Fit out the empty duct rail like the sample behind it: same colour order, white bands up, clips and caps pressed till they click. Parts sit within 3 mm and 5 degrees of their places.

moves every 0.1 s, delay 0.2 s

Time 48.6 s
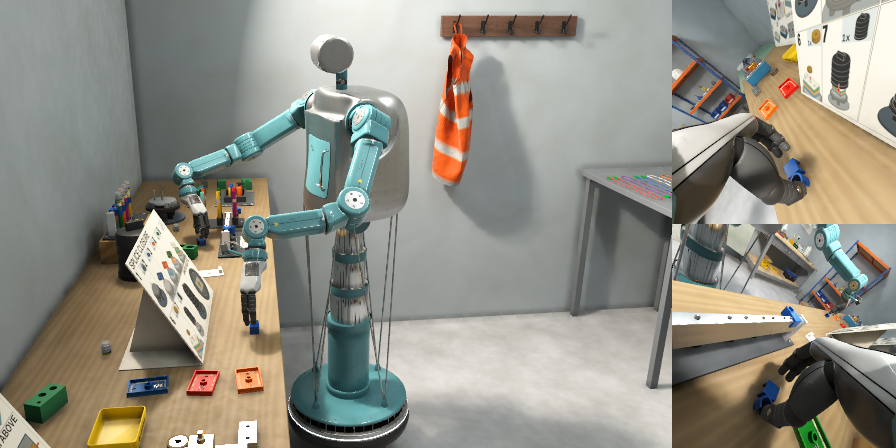C517 R378679791500600500555500416049t515515624i521579625m504578625e415613850 L443678625500600500493500600049t515486624i521421626m504421625e510622677

R500512500
R500511500t500503500i500497500m500497500
R500508500t500505500i500495500m500495500
R500504500t500505500m500495500
Rt500505500i500495500m500495500
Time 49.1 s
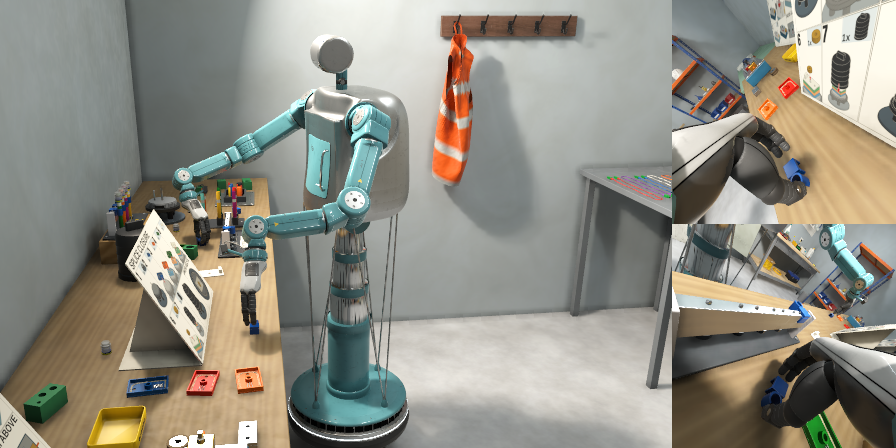C517 R378684792500600500556499417048t515515624i521578625m504578625e416614847 L443678625500600500493500600049t515486624i521421626m504421625e510622677

R500501500t500504500i500496500m500495500
Rt500499500i500499500m500495500
Rt500502500i500499500m500499500
Rt500507498i500497499
Rt501513498i500494499m500499499
R500498500t500511498m500498499
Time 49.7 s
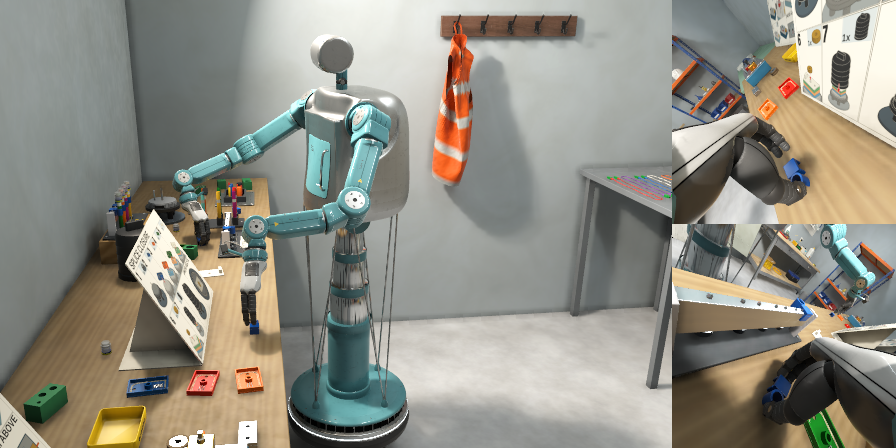C517 R378685792500600500556499417038t515518625i521573625m504571626e416615846 L443678625500600500493500600049t515486624i521421626m504421625e510622677

R500485500i500494499m500496498
R501471500500503500500
R506463499501515500500i499493499m500496499
R511464497501527500500
R515470497500533500500e511495548
